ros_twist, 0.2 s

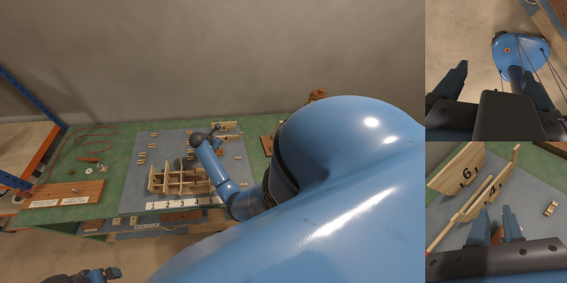R 502 -413 987, 13 -68 -72, -97 -23 4, 25. L 271 281 985, 0 0 -100, 0 -100 0, 94. Base. Head -38 53. Camera 89 -46 1713, 47 -37 -80, -62 -79 0

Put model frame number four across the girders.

right_twist: {linear: {x: 0.019, y: -0.105, z: -0.006}, angular: {x: -0.03, y: 0.02, z: -0.69}}
right_gripper: {position: 0.025}
left_twist: {linear: {x: 0.000, y: 0.000, z: 0.000}, angular: {x: 0.00, y: 0.00, z: 0.00}}
left_gripper: {position: 0.094}
cmd_vel: {linear: {x: 0.000, y: 0.000}, angular: {z: 0.00}}
head: {pan: 0.00, tilt: 0.00}
